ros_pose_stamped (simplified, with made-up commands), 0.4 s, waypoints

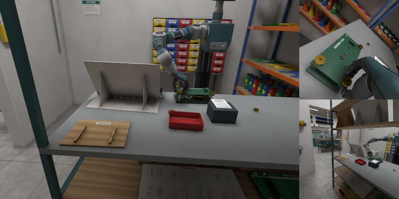R 516 -359 82, 1 0 -100, 0 100 0, 34, tips 15 23 124, 24 71 125, 6 72 125, -10 42 59, -22 40 53. Base. Camera 1534 -607 455, -92 6 -39, 5 100 2
pose: {position: {x: 0.5159, y: -0.3591, z: 0.0818}, orientation: {x: 0.001, y: 1.000, z: -0.001, w: 0.006}}
gripper: {position: 0.0336}
thumb: {thumb_x: 0.0155, thumb_y: 0.0228, thumb_z: 0.1243}
index: {index_x: 0.0239, index_y: 0.0713, index_z: 0.1252}
middle: {middle_x: 0.0060, middle_y: 0.0716, middle_z: 0.1254}
ring: {ring_x: -0.0099, ring_y: 0.0421, ring_z: 0.0590}
little: {little_x: -0.0219, little_y: 0.0403, little_z: 0.0533}
base: {forward: 0.0000, left: 0.0000, turn_left: 0.000}

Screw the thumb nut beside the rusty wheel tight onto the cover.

pose: {position: {x: 0.5159, y: -0.3584, z: 0.0816}, orientation: {x: -0.435, y: 0.901, z: -0.005, w: 0.003}}
gripper: {position: 0.0352}
thumb: {thumb_x: 0.0156, thumb_y: 0.0222, thumb_z: 0.1243}
index: {index_x: 0.0239, index_y: 0.0719, index_z: 0.1251}
middle: {middle_x: 0.0060, middle_y: 0.0713, middle_z: 0.1253}
ring: {ring_x: -0.0100, ring_y: 0.0401, ring_z: 0.0624}
little: {little_x: -0.0213, little_y: 0.0391, little_z: 0.0582}
base: {forward: 0.0001, left: 0.0002, turn_left: 0.001}
